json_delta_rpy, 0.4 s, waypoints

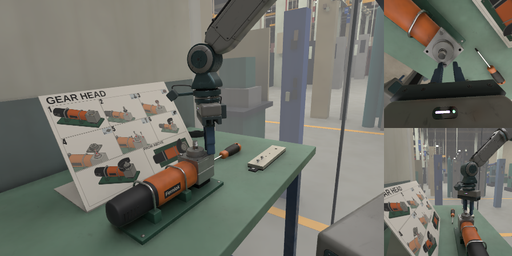R 478 203 104, -2 0 -100, 91 -41 -2, 24. Base. Camera -8 522 313, 85 -47 -25, -50 -87 -6

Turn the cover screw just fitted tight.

{"arm": {"position": {"x": -23.0, "y": 2.1, "z": -1.8}, "rotation": {"roll": -0.1, "pitch": -1.0, "yaw": -0.4}, "grip": 0.11}, "base": {"forward": 1.5, "left": 0.0, "turn_left": -0.5}}
